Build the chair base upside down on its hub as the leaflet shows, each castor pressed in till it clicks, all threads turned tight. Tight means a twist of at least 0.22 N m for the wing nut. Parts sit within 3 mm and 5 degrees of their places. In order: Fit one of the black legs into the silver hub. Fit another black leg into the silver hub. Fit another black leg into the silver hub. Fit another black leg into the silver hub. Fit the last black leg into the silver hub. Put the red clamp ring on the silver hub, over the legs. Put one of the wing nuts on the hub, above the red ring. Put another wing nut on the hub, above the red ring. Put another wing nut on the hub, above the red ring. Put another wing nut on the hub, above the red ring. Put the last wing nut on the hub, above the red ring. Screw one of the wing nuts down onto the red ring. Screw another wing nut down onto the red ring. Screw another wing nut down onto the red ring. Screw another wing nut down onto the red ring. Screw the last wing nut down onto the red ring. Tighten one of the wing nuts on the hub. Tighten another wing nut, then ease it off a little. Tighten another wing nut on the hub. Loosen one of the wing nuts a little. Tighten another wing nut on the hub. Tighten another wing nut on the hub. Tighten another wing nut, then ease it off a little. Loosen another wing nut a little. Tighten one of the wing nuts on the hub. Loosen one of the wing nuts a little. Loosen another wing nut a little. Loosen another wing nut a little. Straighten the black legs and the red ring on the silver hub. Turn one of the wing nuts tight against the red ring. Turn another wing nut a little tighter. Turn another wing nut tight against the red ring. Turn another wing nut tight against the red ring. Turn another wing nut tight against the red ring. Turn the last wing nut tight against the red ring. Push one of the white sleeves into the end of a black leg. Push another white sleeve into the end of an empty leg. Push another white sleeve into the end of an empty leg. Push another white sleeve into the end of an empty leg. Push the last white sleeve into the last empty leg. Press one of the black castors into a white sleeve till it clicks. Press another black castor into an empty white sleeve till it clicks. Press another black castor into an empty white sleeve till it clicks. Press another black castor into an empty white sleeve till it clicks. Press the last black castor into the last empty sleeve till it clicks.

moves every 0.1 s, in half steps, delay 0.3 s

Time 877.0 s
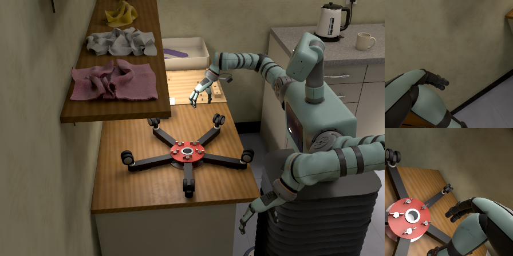C533 R512726644499600500410500456061t513503605i520575606m505576605e584704703 L547709446500600500596500528080t513510603i518411604m503410605e642655457

hold
hold
hold
hold
hold
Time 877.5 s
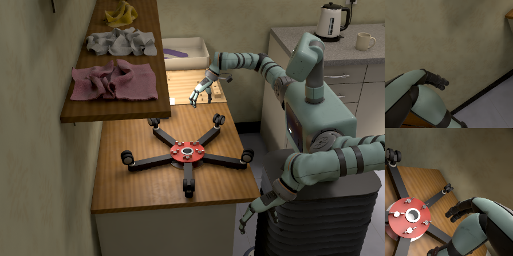C533 R512726644500600501410500456061t513503605i520575606m505576605e584703703 L547709446500600500596500528080t513510603i518411604m503410605e642655457

hold
hold
hold
hold
hold
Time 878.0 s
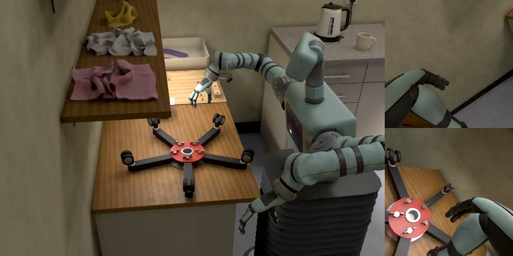C533 R512726644500600501410500456061t513503605i520575606m505576605e584703703 L547709446500600500596500528080t513510603i518411604m503410605e642655457

done
